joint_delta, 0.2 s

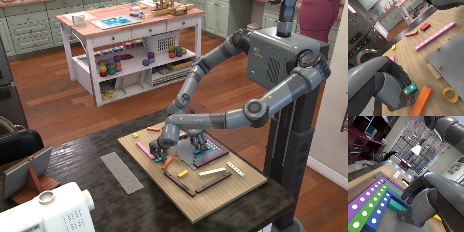R joints 23 48 -44 103 106 -53 -72, 440 -46 48, -4 40 -92, -9 91 40, 24, tips 17 27 124, 25 68 125, 6 68 125, -13 40 66. L joints 61 10 -60 47 90 -51 -52, 627 -87 36, 0 -4 -100, -12 99 -3, 21, tips 16 -28 124, 25 -65 125, 6 -66 124, -13 -40 66. Torso joints 844. Base. Camera 1130 1017 997, -40 -76 -52, -88 48 -2

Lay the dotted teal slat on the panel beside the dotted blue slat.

R504492490505486509515501t500499500i500500500m500500499r500500500 L501494501490501501495491t500495500i499504499m500505500r500500500 B500500500
